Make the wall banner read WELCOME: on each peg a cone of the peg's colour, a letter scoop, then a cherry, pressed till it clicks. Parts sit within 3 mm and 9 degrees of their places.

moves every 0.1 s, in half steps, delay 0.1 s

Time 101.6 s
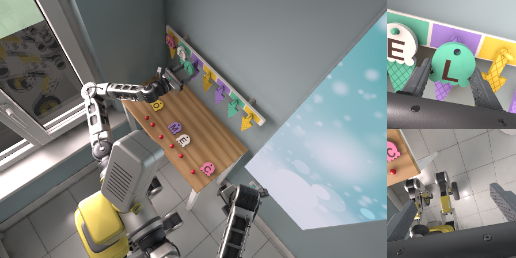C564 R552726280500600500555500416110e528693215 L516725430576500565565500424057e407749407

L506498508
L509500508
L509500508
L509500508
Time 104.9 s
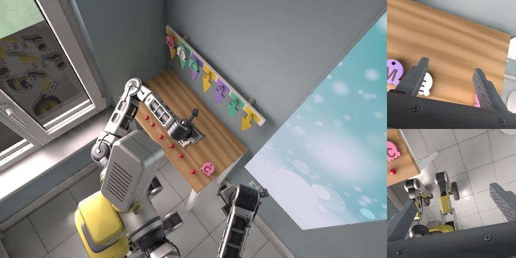C564 R552726280500600500555500416110e528693215 L530759366541584535570496428067e462728400

L538562399467498536500e588522447
L538566402469498535500
L534570413471498530500
L529572430476498524500
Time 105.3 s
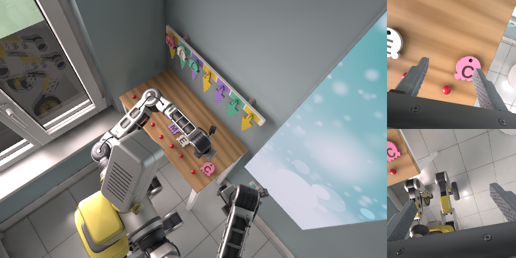C564 R552726280500600500555500416110e528693215 L538772344515598514573499431067e481731388

L518564455483498518500
L508546478490500510500
L501526494495500504500
L500510500
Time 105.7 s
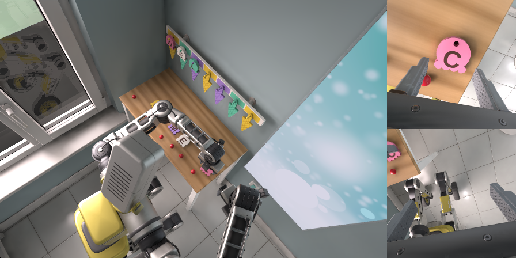C564 R552726280500600500555500416110e528693215 L542785334500600501574500432067e489740382

hold
hold
hold
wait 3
L500512500
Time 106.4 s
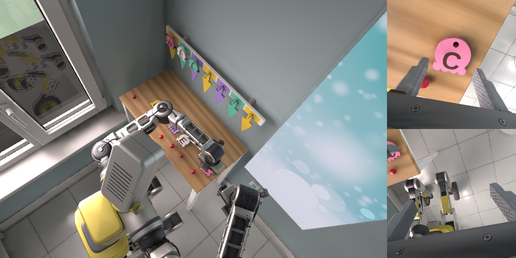C564 R552726280500600500555500416110e528693215 L542786334500600500574500432067e489740382

L500524500500502500500
L500532503
L500534503
L500526500
